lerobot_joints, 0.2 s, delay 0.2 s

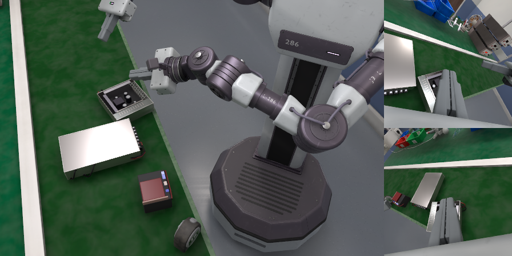R joints 72 142 -99 126 -11 9 -82, 250 -583 198, 81 -9 -57, -25 -95 -20, 0. L joints 63 -18 -81 90 -29 -33 -81, 342 -429 198, 12 -92 -37, -87 -28 40, 0. Torso joints 640. Camera 919 17 822, -59 -27 -76, -42 91 0
{"right_j1.pos": 72.3, "right_j2.pos": 142.0, "right_j3.pos": -98.8, "right_j4.pos": 125.9, "right_j5.pos": -11.3, "right_j6.pos": 8.6, "right_j7.pos": -82.1, "right_grip.pos": 0, "left_j1.pos": 63.1, "left_j2.pos": -18.4, "left_j3.pos": -80.7, "left_j4.pos": 89.8, "left_j5.pos": -28.6, "left_j6.pos": -33.3, "left_j7.pos": -81.3, "left_grip.pos": 0, "t1.pos": 640.1}

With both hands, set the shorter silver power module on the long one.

{"right_j1.pos": 72.0, "right_j2.pos": 142.2, "right_j3.pos": -98.2, "right_j4.pos": 125.9, "right_j5.pos": -11.5, "right_j6.pos": 8.9, "right_j7.pos": -81.7, "right_grip.pos": 0, "left_j1.pos": 63.3, "left_j2.pos": -18.6, "left_j3.pos": -80.3, "left_j4.pos": 89.6, "left_j5.pos": -29.1, "left_j6.pos": -33.3, "left_j7.pos": -81.0, "left_grip.pos": 0, "t1.pos": 597.8}
